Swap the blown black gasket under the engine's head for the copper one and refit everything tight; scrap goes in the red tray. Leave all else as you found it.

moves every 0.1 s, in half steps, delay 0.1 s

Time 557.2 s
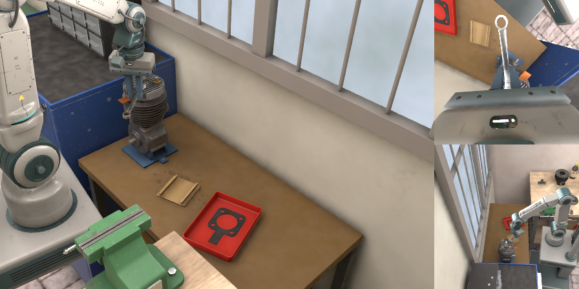C538 R446671519500600499401500514013e401570457

R504500480500498500500
R511498487500486500500
R521498495500472500500
R525498503500464500500
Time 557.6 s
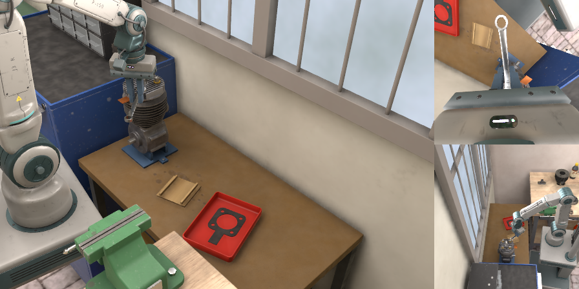C538 R447671515500600500400500507013e399569455

R524500505500464500500
R523498507500464500500
R523498507500464500500
R525498508501462498500
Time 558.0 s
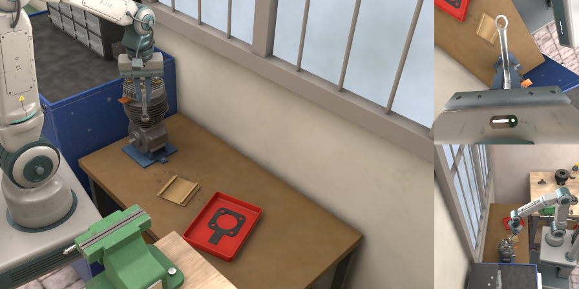C538 R452671516500600499401500485013e402570457

R522500509503462499500
R522500511502464501500
R523498513500464500500
R522498515500464500500
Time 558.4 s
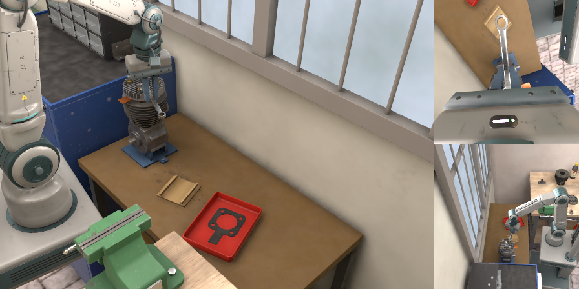C538 R456671518500600500409500459013e405570459

R518498515500464500500
R517500517500464500500
R517498517501464498500
R516498519500464500500
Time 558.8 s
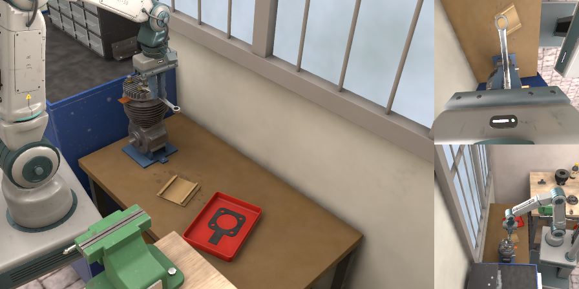C538 R461670522500600500424500435013e409571462

R514498518500466500500
R510500513500478500500
hold
hold
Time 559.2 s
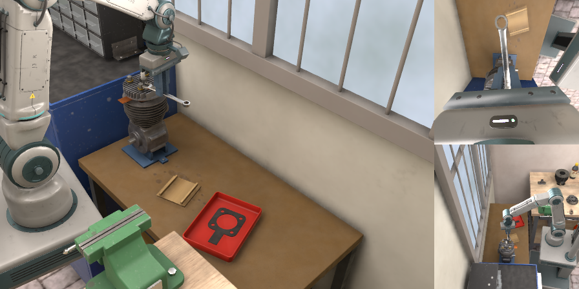C538 R463670525500600500438500421013e412572465

R499498497500500500500
hold
hold
R497500501
R492500503
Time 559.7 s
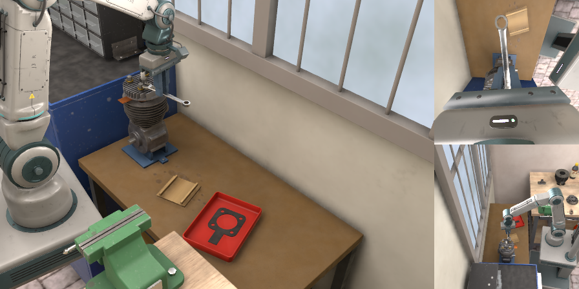C538 R463670524500600500438500421013e412572465

R490502505
R488502504
R487504506
R487502506
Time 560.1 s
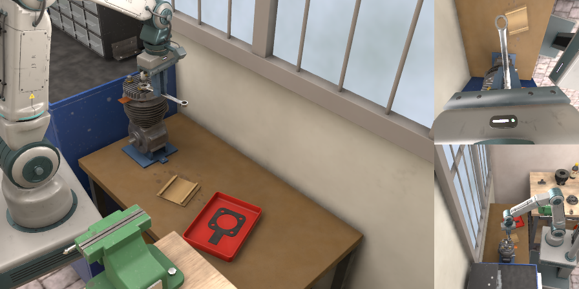C538 R461671525500600499438500421013e411572465

R490500505
R492500503
hold
hold
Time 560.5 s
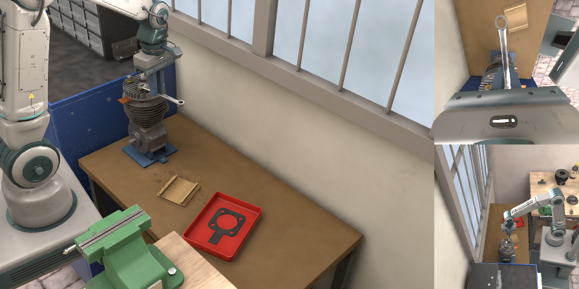C538 R459671526500600500438500421013e411572465

hold
R499500497500508500500
R496500494500516500500
R491498490500526500500
R488498487500532500500
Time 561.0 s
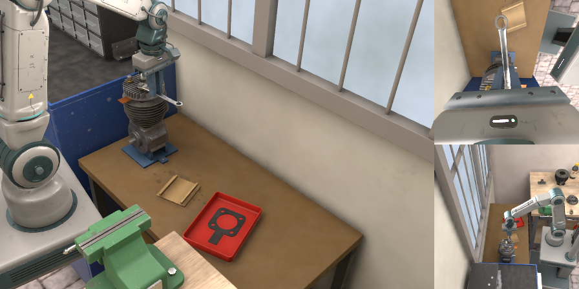C538 R459671525500600500434500424013e410572464

R484498485500538500500
R478498479499544502500
R473498476497546503500
R470498478496544505500
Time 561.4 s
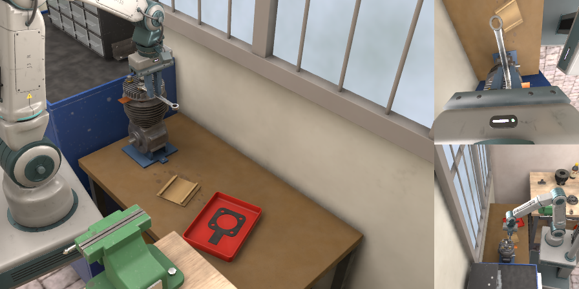C538 R457671524502600502420503440014e408571462

R469498479496542505500
R467498479496542505500
R465498480496542505500
R462498481497542507500
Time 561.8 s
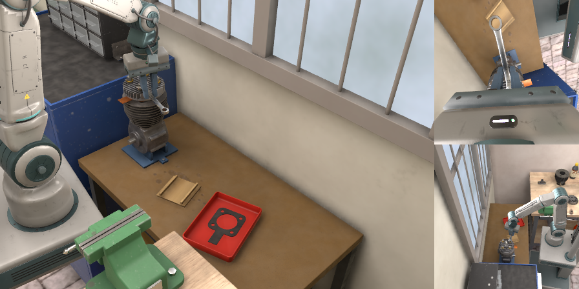C538 R455671522503600502408503460014e405570460

R459498484497540507500
R456498485497538507500
R453498488497538507500
R452498490497536507500
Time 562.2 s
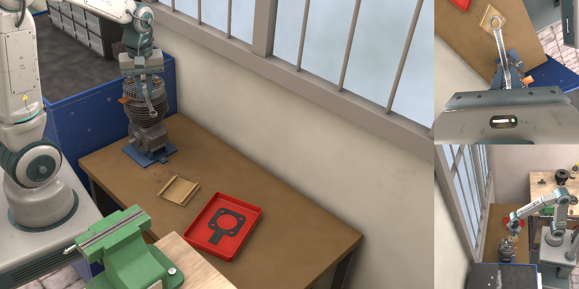C538 R452671521504600502402504480014e402570458

R453498493496528509500
R456498496496522509500
R458498497
hold
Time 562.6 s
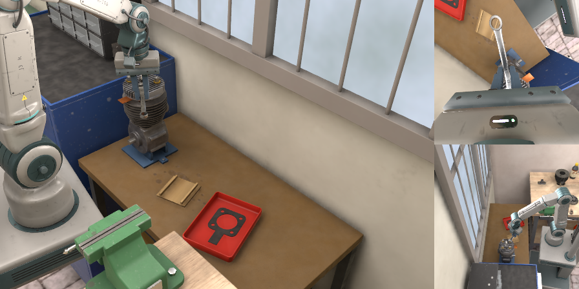C538 R450671520504600501400504494014e401570457

hold
hold
R460498497498514510500
R458498499498518510500
R455498500498520510500
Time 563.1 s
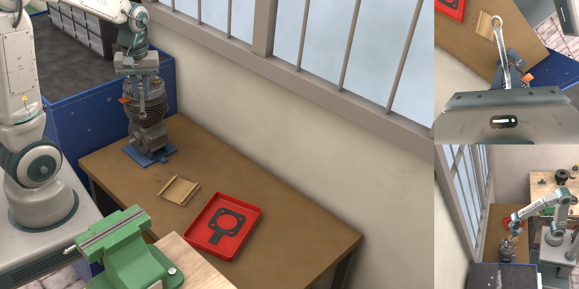C538 R450671520504600501400504496014e401570457

R455500500498516510500
R457500500498512510500
hold
hold
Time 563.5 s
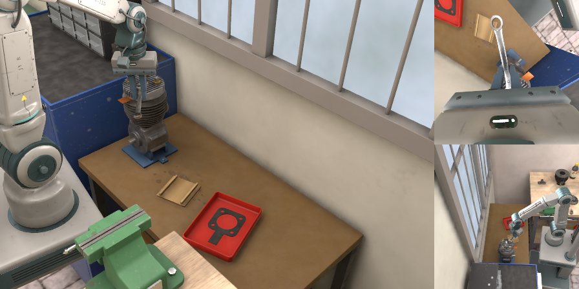C538 R448671520504600500400504503014e400570456

R456500502498512510500
R454500504498518510500
R451500505500520511500
R451500505500518511500
